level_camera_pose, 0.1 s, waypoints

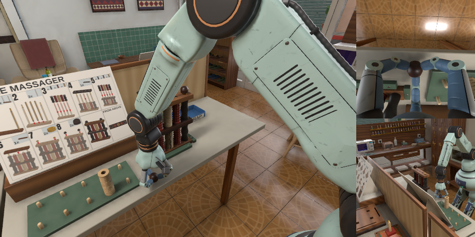R -99 519 434, 1 100 0, -99 1 -14, 26, tips 0 -22 132, 18 10 131, -17 10 132. Base. Camera 1360, -1 53 85, 100 2 0
R475630359501600500401501486026t500500500i500500500m500500500 B500500500

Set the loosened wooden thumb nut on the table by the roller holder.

R475633359501600499401501485012t500507496i493495496m507493494
